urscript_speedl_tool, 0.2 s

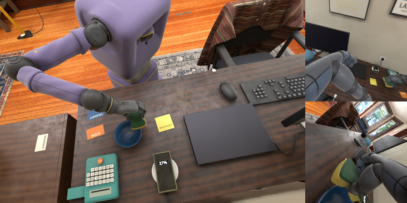R -123 601 276, 20 95 -22, 94 -13 30, 35, tips 16 14 106, 26 64 107, 7 64 107. L 167 260 644, -60 63 -49, -67 -6 74, 83, tips 17 11 104, 26 -92 107, 7 -92 107. Camera 713, -8 87 50, 100 9 0

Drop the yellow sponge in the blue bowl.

speedl(in_tool([-0.098, -0.153, 0.028, 0.07, -0.04, 0.35]), a=5) # right
rq_move(194) # right
set_thumb([0.000, 0.000, 0.000]) # right
set_index([0.000, 0.000, 0.000]) # right
set_middle([0.000, 0.000, 0.000]) # right
speedl(in_tool([0.000, 0.000, 0.000, 0.00, 0.00, 0.00]), a=5) # left
rq_move(0) # left
set_thumb([0.000, 0.000, 0.000]) # left
set_index([0.000, 0.000, 0.000]) # left
set_middle([0.000, 0.000, 0.000]) # left
